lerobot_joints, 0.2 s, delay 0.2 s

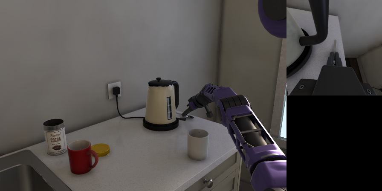R joints 47 69 -12 33 48 42 -64, 639 -596 16, 69 -25 -67, -23 -97 13, 5. Torso joints 54. Camera -23 496 503, 63 -72 -29, -76 -65 -2
{"j1.pos": 46.6, "j2.pos": 69.3, "j3.pos": -11.6, "j4.pos": 33.4, "j5.pos": 48.5, "j6.pos": 41.7, "j7.pos": -63.5, "grip.pos": 6, "t1.pos": 54.5}

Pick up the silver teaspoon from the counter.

{"j1.pos": 47.6, "j2.pos": 63.8, "j3.pos": -9.2, "j4.pos": 42.9, "j5.pos": 49.8, "j6.pos": 39.1, "j7.pos": -68.8, "grip.pos": 0, "t1.pos": 54.5}
